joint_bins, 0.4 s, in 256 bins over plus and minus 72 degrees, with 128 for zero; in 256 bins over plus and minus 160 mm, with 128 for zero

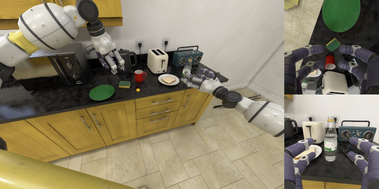R joints 67 51 -78 95 143 12 21, 995 -262 1012, 85 52 0, 52 -85 3, 125, tips 29 -75 235, 29 75 235, -29 75 235, -29 -75 235. L joints 101 47 -76 96 -87 98 105, 763 351 1120, 24 -9 -97, 57 82 6, 45, tips 29 36 211, 29 -35 211, -29 -35 211, -29 35 211. Torso joints 576. Camera 153 17 1449, 74 15 -66, 20 -98 0

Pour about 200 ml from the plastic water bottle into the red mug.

129 127 126 128 130 132 128 158 128 128 128 128 128 128 128 128 128 128 128 128 138 118 114 112 142 138 131 57 128 128 128 128 128 128 128 128 128 128 128 128 128
